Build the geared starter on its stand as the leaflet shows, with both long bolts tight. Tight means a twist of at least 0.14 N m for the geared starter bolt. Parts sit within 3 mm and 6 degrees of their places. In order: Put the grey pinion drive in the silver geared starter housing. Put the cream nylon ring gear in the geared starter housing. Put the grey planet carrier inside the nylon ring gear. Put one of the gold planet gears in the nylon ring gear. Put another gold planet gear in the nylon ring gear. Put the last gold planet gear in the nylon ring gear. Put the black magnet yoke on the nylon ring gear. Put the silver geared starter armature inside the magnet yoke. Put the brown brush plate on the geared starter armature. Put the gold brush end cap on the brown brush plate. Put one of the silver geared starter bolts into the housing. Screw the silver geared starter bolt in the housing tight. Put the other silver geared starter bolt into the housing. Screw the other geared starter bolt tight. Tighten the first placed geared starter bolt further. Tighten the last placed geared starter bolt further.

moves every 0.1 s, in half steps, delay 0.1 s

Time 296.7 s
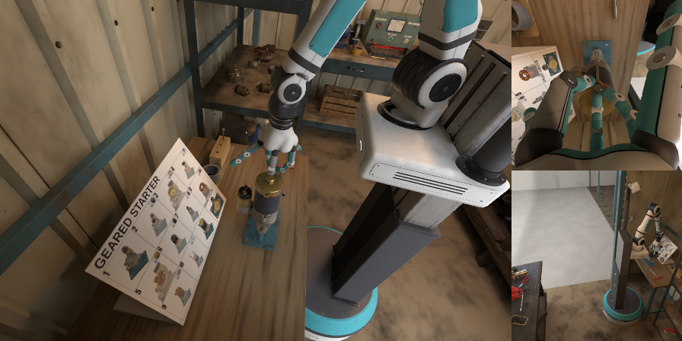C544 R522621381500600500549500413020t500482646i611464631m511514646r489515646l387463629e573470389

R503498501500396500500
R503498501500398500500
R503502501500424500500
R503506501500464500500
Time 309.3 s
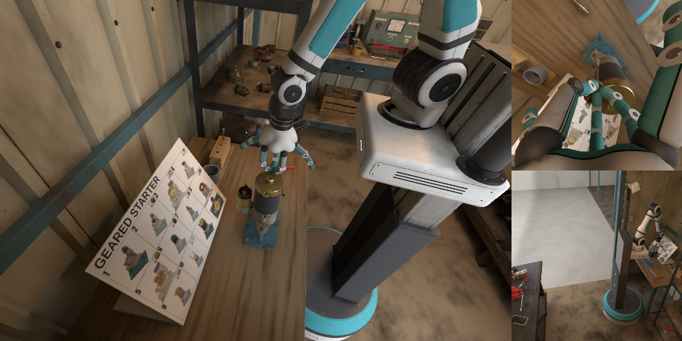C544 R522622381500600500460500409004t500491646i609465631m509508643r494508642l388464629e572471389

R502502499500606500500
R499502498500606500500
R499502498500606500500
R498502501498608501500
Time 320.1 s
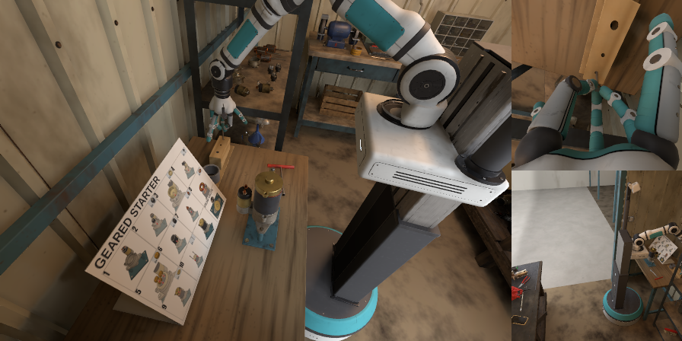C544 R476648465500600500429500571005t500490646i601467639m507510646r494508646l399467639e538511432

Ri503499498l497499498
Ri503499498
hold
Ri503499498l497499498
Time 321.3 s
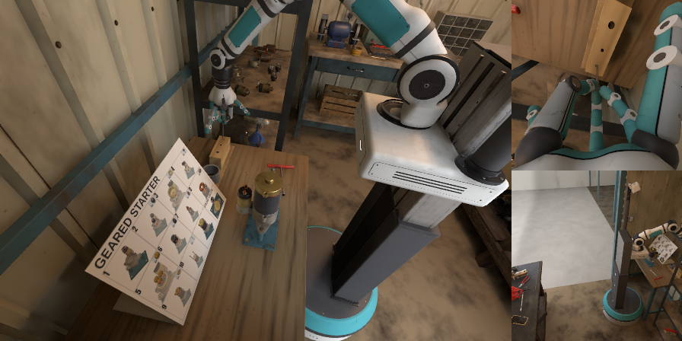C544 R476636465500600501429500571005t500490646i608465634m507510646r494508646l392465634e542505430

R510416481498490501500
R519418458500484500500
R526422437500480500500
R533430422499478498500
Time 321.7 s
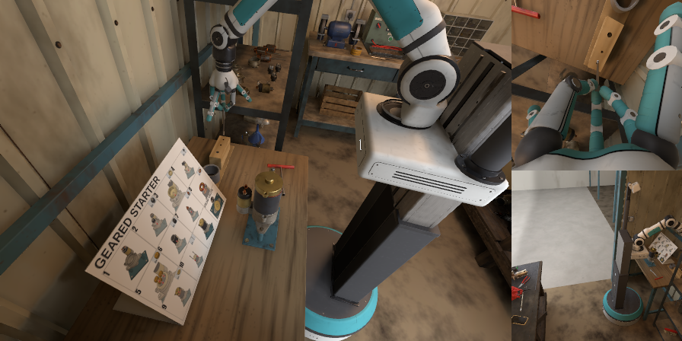C544 R479619459499600500423499564005t500490646i608465634m507510646r494508646l392465633e549493425

R534438415499478498500
R537446410499478498500
R538450409500476500500
R538452409500476500500
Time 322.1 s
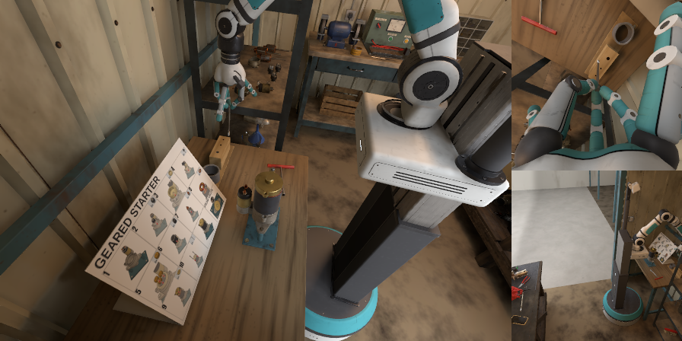C544 R486606440500600501414499550005t500490646i608465634m507510646r494508646l392465634e559480414

R538454407497478499500
R540458406497478499500
R540462406499478498500
R539464404499478498500
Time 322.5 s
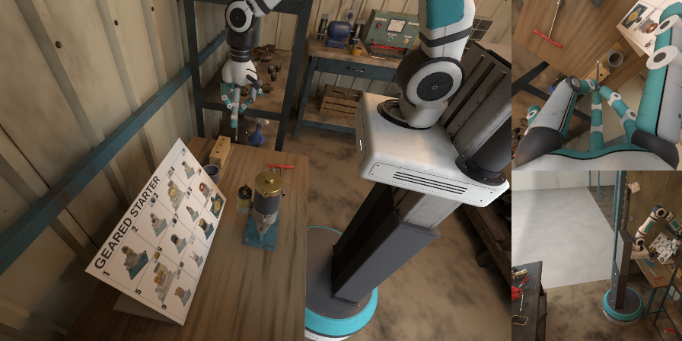C544 R494597420499600501406499535005t500490646i608465634m507510646r494508646l392465634e571471403

R539464404497478499500
R541466404497476499500
R541470404498476501500
R540474402498478501500
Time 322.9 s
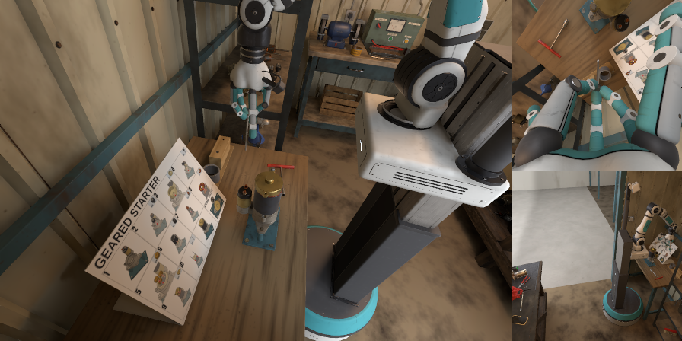C544 R502589398500600501402500518005t500490646i608465634m507510646r494508646l392465633e583467396

R542476401499478498500
R542480401499478498500
R540486402497478499500
R540498402497478499500
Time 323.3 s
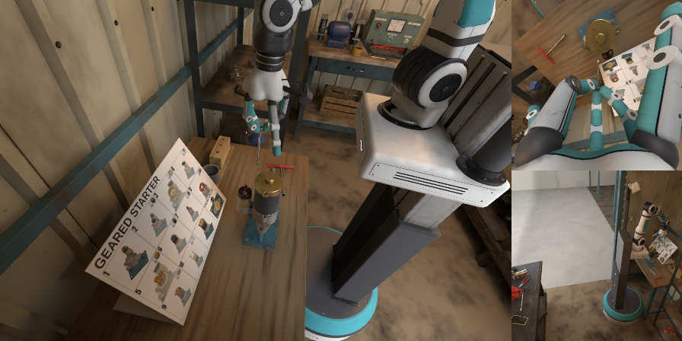C544 R510585376500600501400500501005t500490646i608465634m507510646r494508646l392465633e592465392

R539508404498478501500
R529524428498482501500
R519534456497486499500
R510526481497492499500
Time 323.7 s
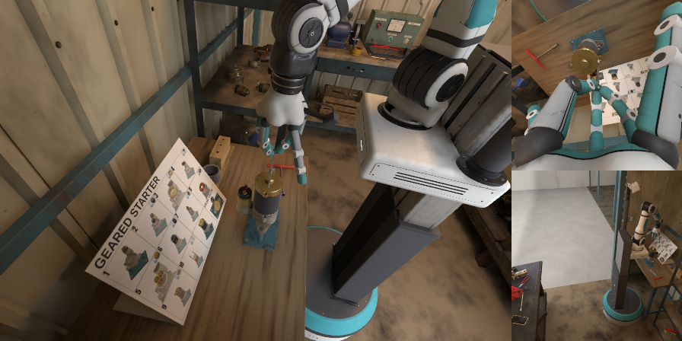C544 R517588358499600501401499487005t500490646i608465634m507510646r494508646l392465633e594464389

hold
R501500502
hold
hold
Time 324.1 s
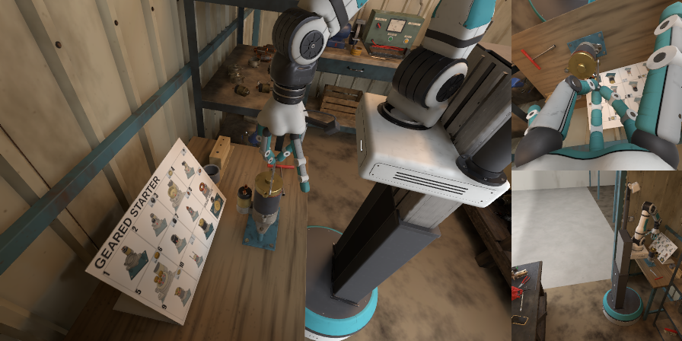C544 R518591357500600500401500484005t500490646i608465634m507510646r494508646l392465633e592465388

R494500502501500497500
R487500505
R485502506503500497500
R488502507
R493500505502500499500
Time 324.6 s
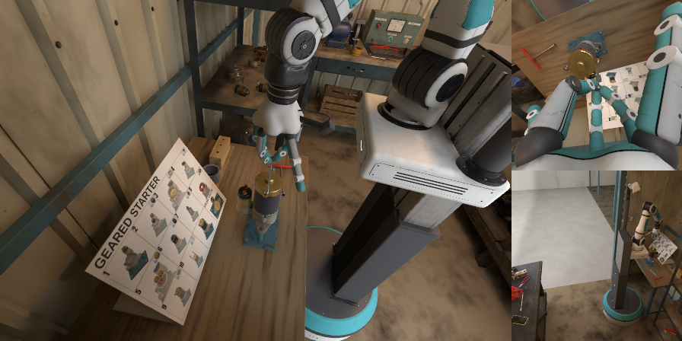C544 R516591357502600501401502484005t500490646i608465634m507510646r494508646l392465633e589465387

R499498503
hold
hold
R503502503
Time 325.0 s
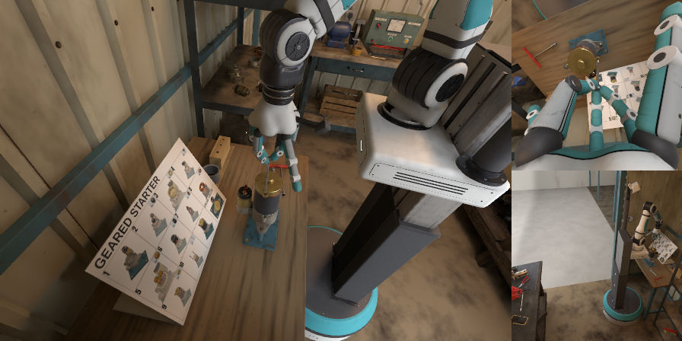C544 R514592358502600502401502484005t500490646i608465634m507510646r494508646l392465633e588466387

R503506503
R503508503
R503508503
hold
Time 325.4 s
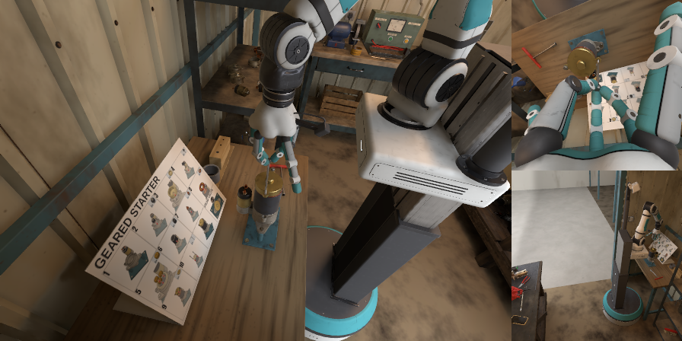C544 R515593358502600502401502484005t500490646i608465634m507510646r494508646l392465633e587466386

R503500501
hold
hold
R503488501
R503480503
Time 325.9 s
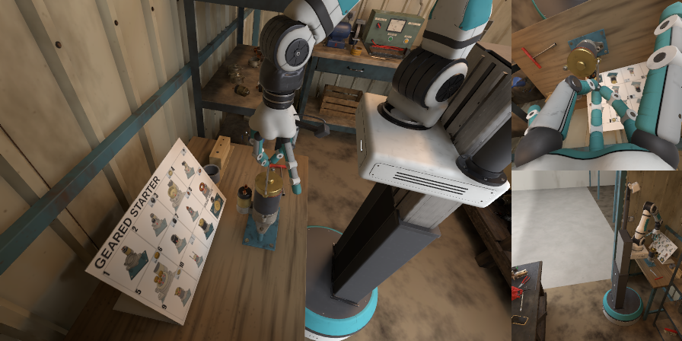C544 R515593358502600502401502484005t500490646i608465634m507510646r494508646l392465633e587466386

R502484504
R501494502
hold
hold
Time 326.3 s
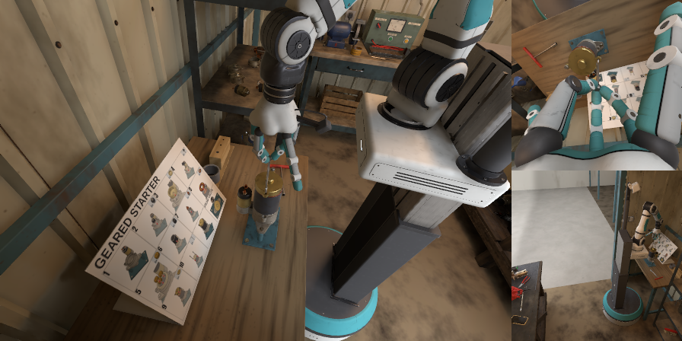C544 R515591358502600502401502484005t500490646i608465634m507510646r494508646l392465633e588466387

R503504501
R503508501
R503510501
R501510502
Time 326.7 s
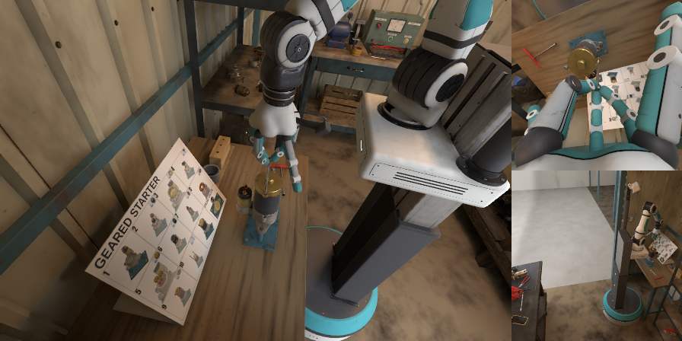C544 R515592358502600502401502484005t500490646i608465634m507510646r494508646l392465633e587466386

hold
R503500503
hold
hold
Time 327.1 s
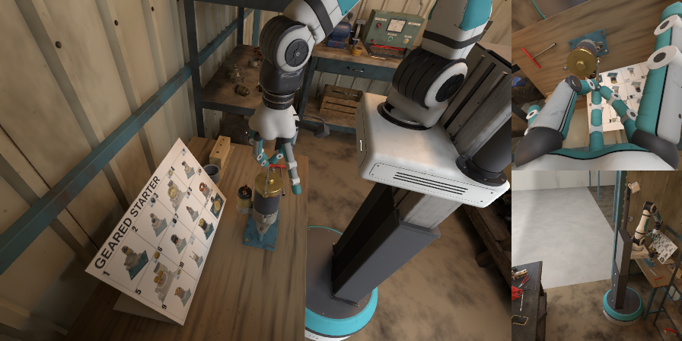C544 R515594358502600502401502484005t500490646i608465634m507510646r494508646l392465633e586466386

R503520501
R503542503
R503554503
R503556503
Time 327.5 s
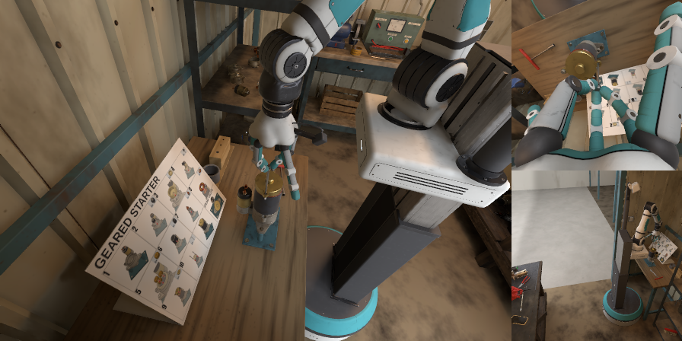C544 R515600358502600502401503484005t500490646i608465634m507510646r494508646l392465633e584467385

R505558502
R504560500
R504556500
R505548502
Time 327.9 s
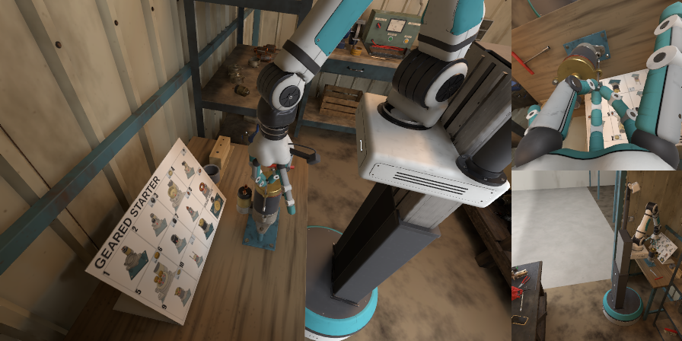C544 R515613358502600502401503484005t500490646i608465634m507510646r494508646l392465633e575471381

R507528501
R509510501
hold
hold
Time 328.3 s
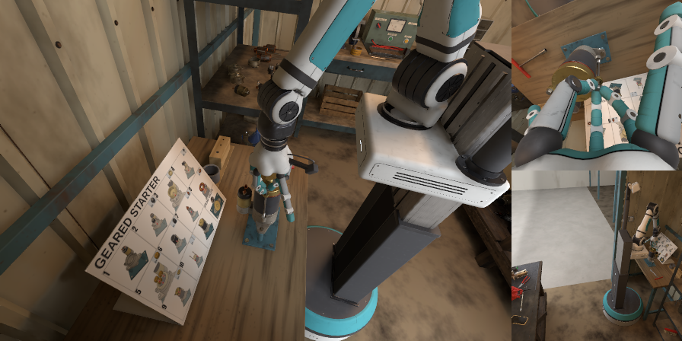C544 R516619358502600502401502484005t500490646i608465634m507510646r494508646l392465633e570473379

R503498501
hold
R503498501500502500500
R503502501502510499500
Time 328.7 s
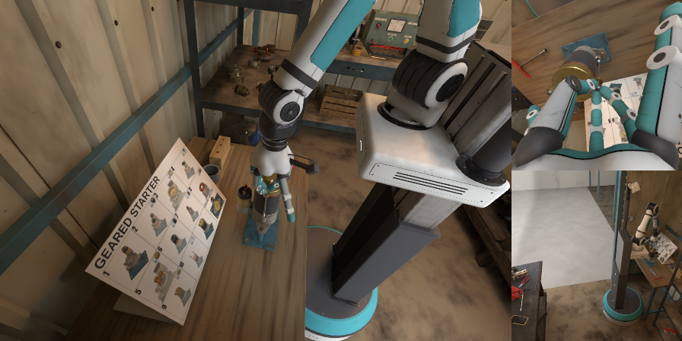C544 R516619358502600502401502484005t500490646i608465634m507510646r494508646l392465633e570473379

R503506501503520501500
R503506501503526501500
R503506501504526500500
R503504501504526498500
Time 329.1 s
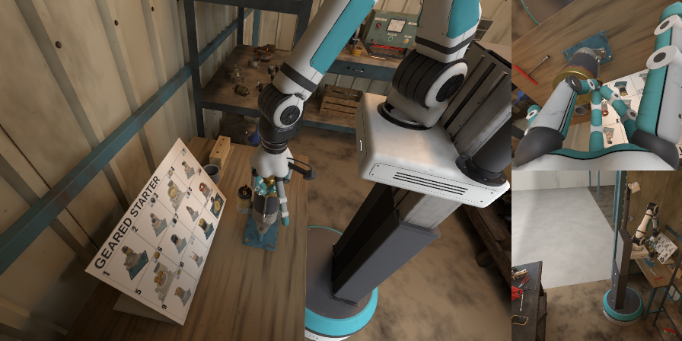C544 R516620358502600504400502500005t500490646i608465634m507510646r494508646l392465633e569474378

R504500500502524499500
R503498501500516500500
hold
R503498501
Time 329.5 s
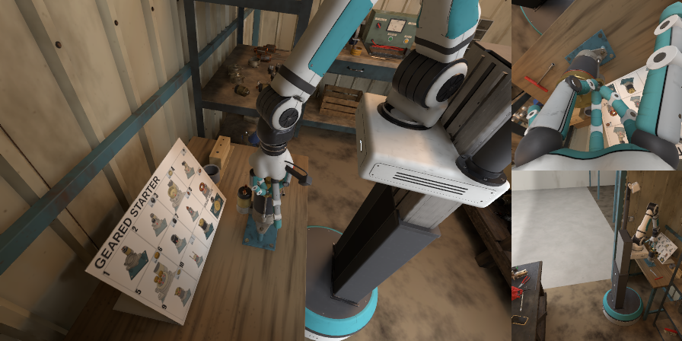C544 R517621357503600505401503514005t500490646i608465634m507510646r494508646l392465633e568474378

hold
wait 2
R503502501
R503504501
R504502500497500503500
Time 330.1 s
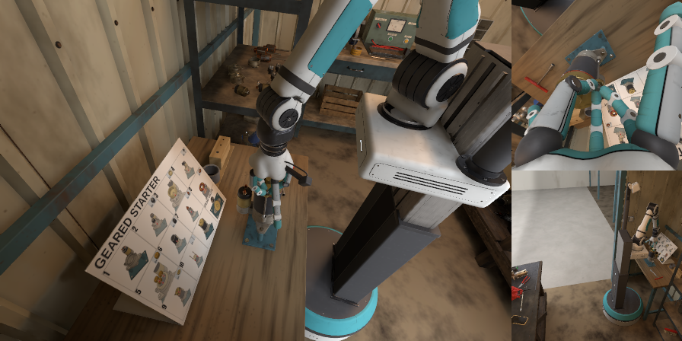C544 R517621357504600505401503514005t500490646i608465634m507510646r494508646l392465633e568474378

R507502501495500504500
R509502501493500505500
R508502499493508505500
R506502500497544503500
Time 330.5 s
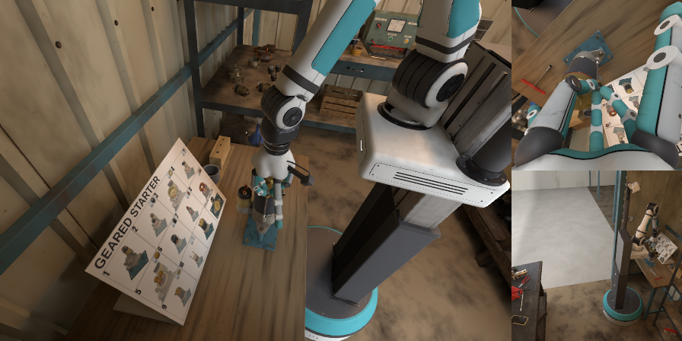C544 R518621357501600501401501514005t500489646i608465634m506509646r494507646l392465633e569474378

R502502499498582501500
R500502500498600501500
R500502500498604501500i502499498l497499498
R500500500500606500500
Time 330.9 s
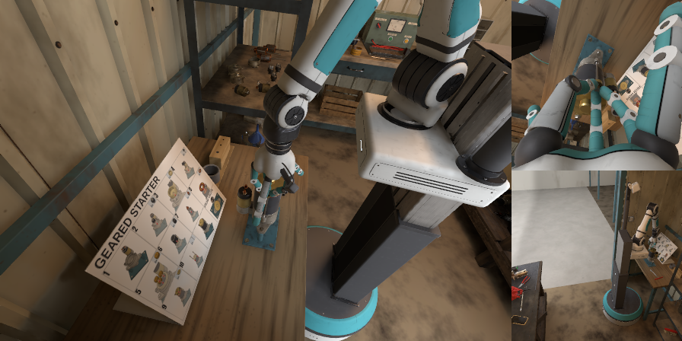C544 R518621357500600500426500567005t500489646i608465633m506509646r493507646l392465633e570473379

R500500500500606500500i502499498l497499498
R500502500500604500500i502500498l497499498
R498502501499604503500i502500498m495493495r504495496
R498500501499606503500i502500497l498499498
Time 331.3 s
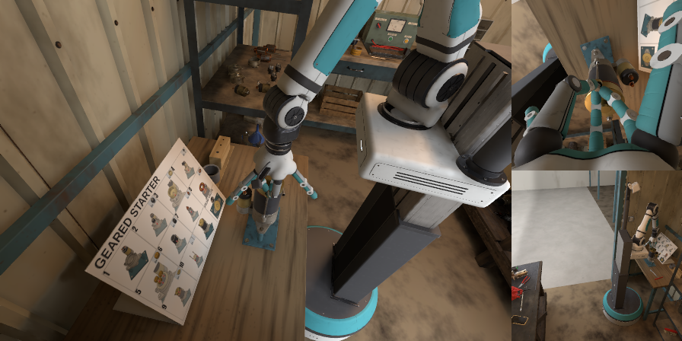C544 R518621357501600501495499600005t500489646i610464631m506510646r493507646l388463630e570473379

R498500501500606500500
R499500503500606500500
R499500503500598500500
R499500503500562500500
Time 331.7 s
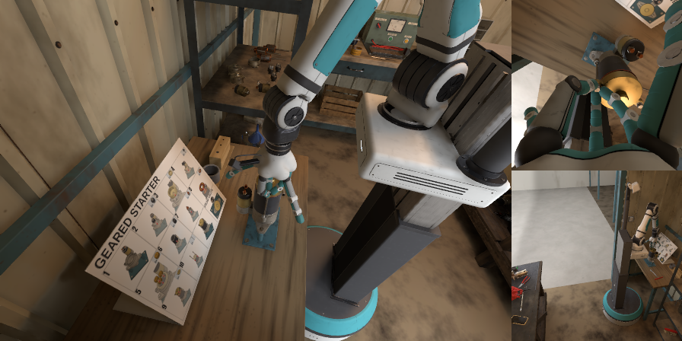C544 R518621357501600500566499575006t500490645i610464630m506510646r493508646l388463630e570473379

hold
R502500504501504502500
hold
hold
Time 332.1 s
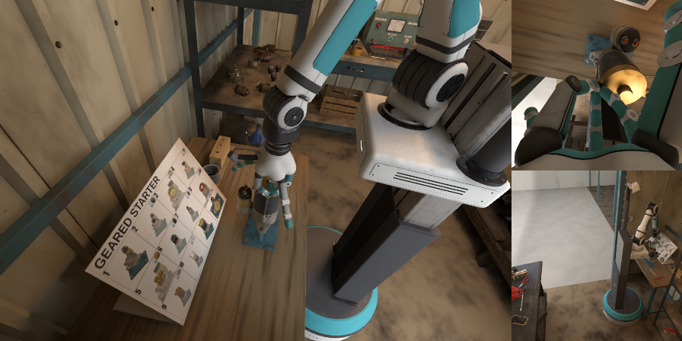C544 R518621357500600501579499561006t500490645i610464630m506510646r493508646l388463630e570473378

R500498504t500508495i501499499m496494496r504496497l498500498
R500496504t500503499i501500500m499498499r501499499l499500499
Rt500499500i500501500m501500500r500501500l501500500
Ri499500501m501500500
R501498502m501501500r500500499l499499499
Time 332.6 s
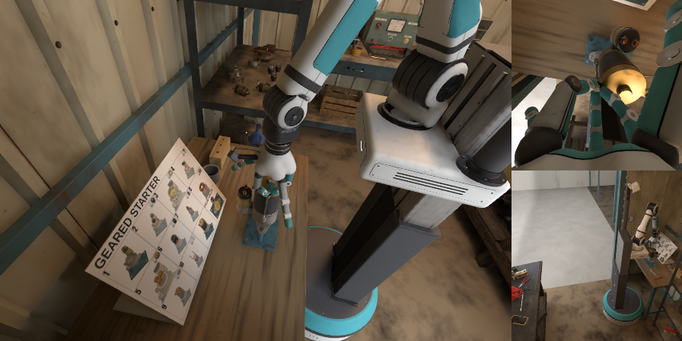C544 R518621357500600501579499561008t500489646i611464630m506511646r492509647l389464631e570473379

Rt500499499r500501499
Rt500497500m502503500r499502500
Rt500496500r498503500
Rt500498500l499500499
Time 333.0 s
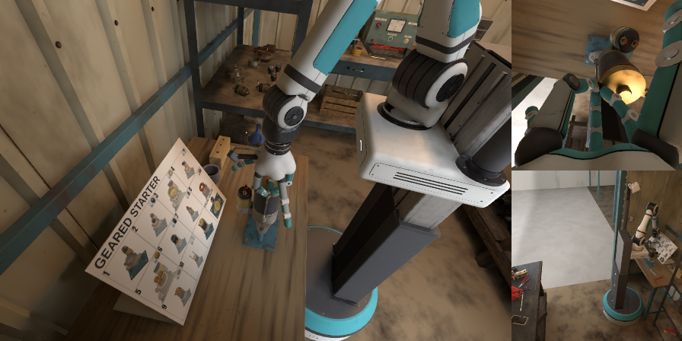C544 R518621357500600501579499561011t500487645i610464631m508512646r491510646l389463631e570473379

Rt500498500i501500499m501501500r499503500
R503498501498494501500i502500499m501501500l499500499
R503498501498456501500t500498501m501501500
R503498501500418500500
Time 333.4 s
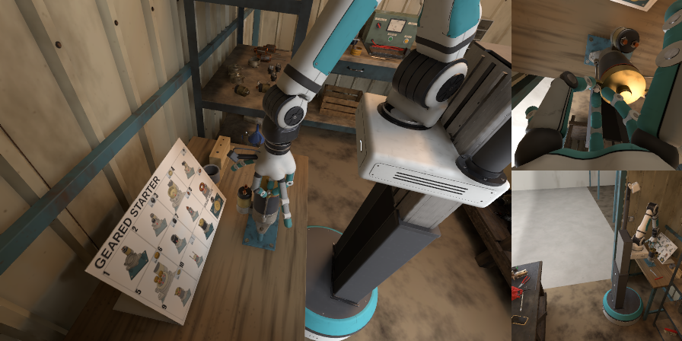C544 R518621357500600500578500563017t500484646i611464630m509514646r489513646l390463631e570473379

R501498502500400500500l497500497
R501498502500396500500i500499500m501500500r500501500
R503498503500396500500
R503498503500396500500l498499498
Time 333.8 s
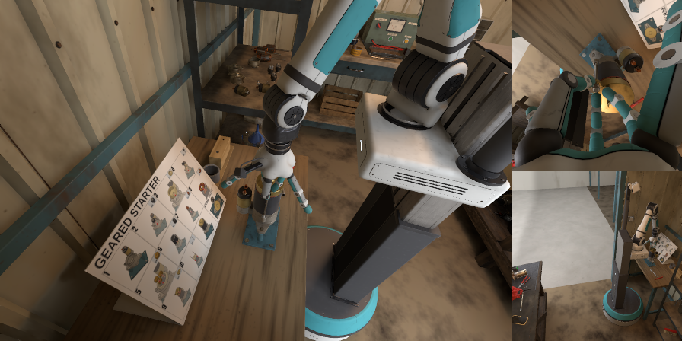C544 R518621357500600500520500598019t500482646i612464629m510515646r489514646l390464632e570473379

R503498501500396500500
R503498501500396500500
R503498501500396500500l496499496
R501500502500396500500
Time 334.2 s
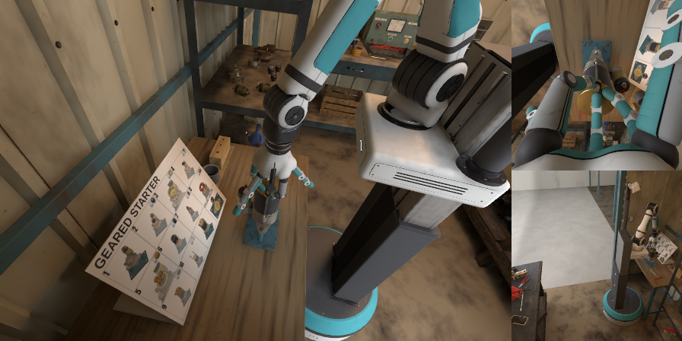C544 R518621357500600501445500584019t500482647i613463629m511515646r489515646l390464632e570473379

R501500502500396500500
R501498502500398500500
R503498501500398500500
R503498501500396500500
